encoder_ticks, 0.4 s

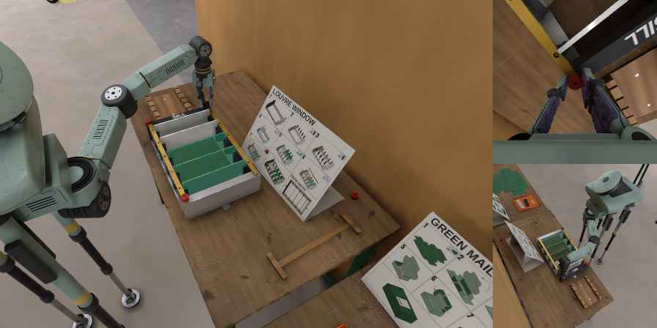R joints -64 104 83 55 83 104 133, 752 378 118, 0 0 -100, -81 59 0, 24. Torso joints 608. Base. Camera 392 -670 871, 32 61 -72, 88 -47 0
1320,3226,2989,2672,2992,3227,3565,24,608,0,0,2048

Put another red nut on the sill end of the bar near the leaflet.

1317,3221,2981,2678,2999,3229,3884,34,608,0,0,2048
